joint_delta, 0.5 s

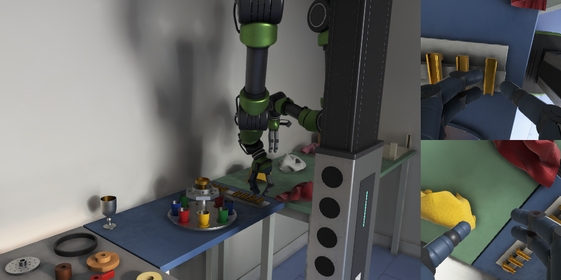R joints 21 -15 118 -20 -67 -149, 390 -377 1003, 0 0 -100, -65 76 0, 47, tips 0 -33 146, 12 31 147, -12 31 147. L joints -53 21 51 31 -98 50, 304 -165 861, 0 0 -100, -100 0 0, 20, tips 0 19 146, 12 -18 147, -12 -18 147. Torso joints 819. Base. Camera -530 1118 1410, 64 -74 -21, -75 -66 1

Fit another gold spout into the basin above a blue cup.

R500500500501500500501t500500500i500500500m500500500 L500514461498521485499t500500500i500500500m500500500
